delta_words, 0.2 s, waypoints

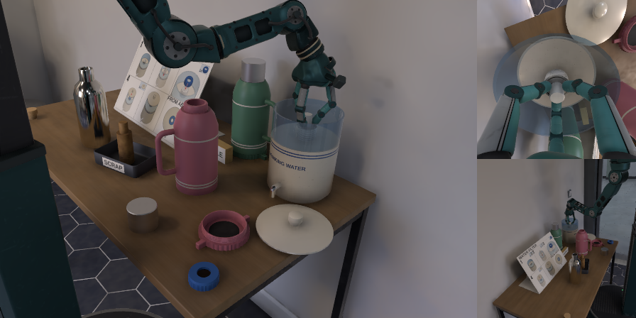R 183 372 889, 0 100 0, -100 0 6, 22, tips 0 -19 152, 17 10 152, -17 10 152. Base. Camera 571, 2 48 87, 100 -4 0

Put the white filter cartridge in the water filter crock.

R down 1 tipaway 0 open 12t500491500i508505500m492504500 B500500500
